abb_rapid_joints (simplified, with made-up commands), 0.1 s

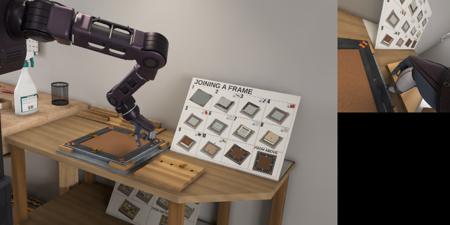R joints 65 69 -117 112 28 -78 143, 351 -381 55, 0 0 -100, 32 -95 0, 15, tips 13 20 105, 13 59 106, 6 37 62, -9 34 55, -18 33 50. Torso joints 830. Base. Camera -907 -792 585, 92 24 -29, 27 -96 6
MoveAbsJ [65.4,68.6,-116.7,112.2,28.2,-77.7,142.9], v10, fine, tool0;
g_MoveTo 15.1;
Set_thumb [13.2,20.1,105.0];
Set_index [12.5,59.0,105.8];
Set_middle [5.6,36.6,62.4];
Set_ring [-8.7,33.6,55.3];
Set_little [-18.2,33.1,50.1];
Set_torso [830.1];
Set_base [0.0,0.0,0.0];

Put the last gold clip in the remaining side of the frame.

MoveAbsJ [64.4,73.6,-113.8,105.5,35.6,-74.7,144.1], v400, fine, tool0;
g_MoveTo 14.9;
Set_thumb [13.0,20.3,104.9];
Set_index [13.0,59.2,105.3];
Set_middle [5.6,36.7,62.6];
Set_ring [-8.7,33.5,55.2];
Set_little [-18.0,33.1,50.2];
Set_base [0.1,0.1,0.0];
